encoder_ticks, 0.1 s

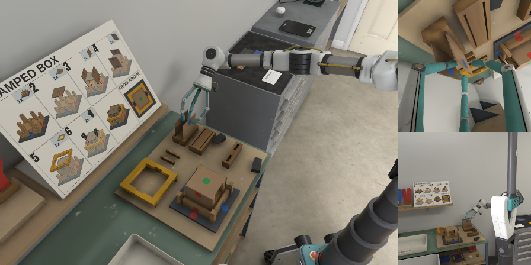R joints 56 51 -54 33 -62 73 59, 701 -444 130, 40 59 -71, -7 79 61, 35, tips 0 -24 200, 21 12 200, -21 12 199. Torso joints 505. Base. Camera 721 468 1027, -5 -68 -73, -100 6 1
2688,2628,1429,2420,1348,2873,2715,35,0,-24,200,21,12,200,-21,12,199,505,0,0,2048

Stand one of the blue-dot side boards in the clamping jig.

2686,2631,1430,2427,1348,2872,2718,36,0,-24,199,20,12,199,-22,13,200,505,0,0,2048
